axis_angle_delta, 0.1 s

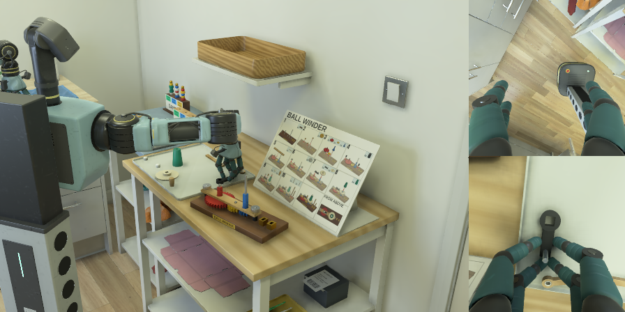R 499 -392 819, 0 -1 -100, 40 92 0, 15, tips 19 -15 131, 19 16 131, -19 7 131, -19 -6 131. L 302 370 1046, 0 0 -100, 0 -100 0, 112, tips 19 66 131, 19 -66 131, -19 -66 131, -19 66 131. Base. Camera -1065 -976 1620, 86 31 -40, 34 -94 0

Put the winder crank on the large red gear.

right position: 0.0 0.2 1.7; rotation: 0.00 0.01 1.00 6.5; gripper: 0.0; thumb: 0.0 0.3 -0.1; index: 0.0 -0.4 -0.1; middle: 0.0 -0.3 -0.1; ring: 0.0 0.3 -0.1
left position: 0.0 0.0 0.0
base: 0.0 0.0 0.0
